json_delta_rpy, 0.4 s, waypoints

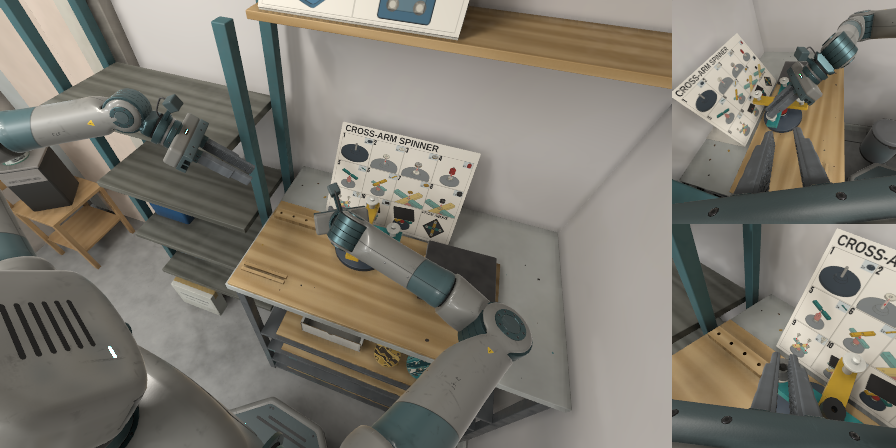R 671 57 155, 64 46 -61, 62 -79 6, 12. L 534 222 329, 37 -70 -61, -88 -47 0, 28. Camera 119 -234 851, 56 29 -77, 48 -88 2

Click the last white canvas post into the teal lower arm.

{"right": {"position": {"x": 1.2, "y": -5.6, "z": 7.0}, "rotation": {"roll": 2.4, "pitch": 2.0, "yaw": 0.2}, "grip": 0.00}, "left": {"position": {"x": 1.6, "y": 0.4, "z": -0.6}, "rotation": {"roll": 0.0, "pitch": 0.1, "yaw": 0.1}}}
